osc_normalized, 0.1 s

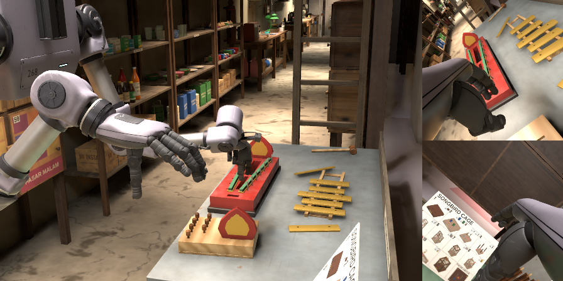R 522 -326 439, 36 1 -93, 92 14 36, 96, tips 15 -12 123, 26 105 124, 5 106 125, -16 106 122, -40 102 103. L 471 378 191, 0 -1 -100, 2 -100 1, 36, tips 15 -22 124, 23 -73 125, 5 -72 125, -11 -40 66, -27 -37 60. Base. Camera 821 -1010 728, -30 91 -29, 95 30 -3

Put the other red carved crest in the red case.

[0.000, 0.000, 0.000, 0.000, 0.000, 0.000, -1.00, 0.000, 0.000, 0.000, 0.000, 0.000, 0.000, 0.000, 0.000, 0.000, 0.000, 0.000, 0.000, 0.000, 0.000, 0.000, 0.000, 0.000, 0.000, 0.000, 0.000, 0.000, 0.24, 0.000, 0.000, 0.000, 0.000, 0.000, 0.000, 0.000, 0.000, 0.000, 0.000, 0.000, 0.000, 0.000, 0.000, 0.000, 0.014, -0.130, 0.000]
